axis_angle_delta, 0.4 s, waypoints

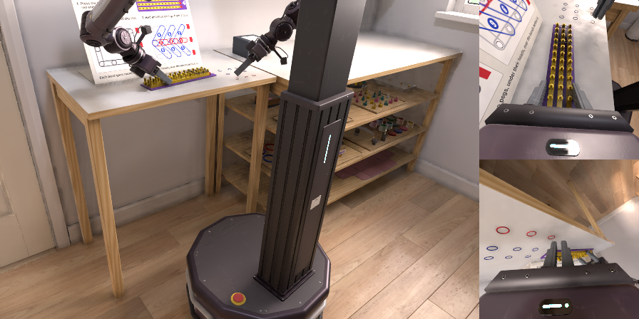R 322 -161 829, 37 58 -72, -66 71 24, 8. L 432 87 820, 0 -73 -68, -100 1 0, 50. Base. Camera -565 760 1216, 58 -63 -51, -71 -70 7

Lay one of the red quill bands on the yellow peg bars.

right position: 0.2 0.0 -0.4; rotation: 0.26 0.96 0.03 0.1; gripper: 0.9
left position: -0.3 0.0 -1.2; rotation: 0.97 -0.07 0.22 1.4; gripper: 5.0
base: 0.0 0.0 0.0
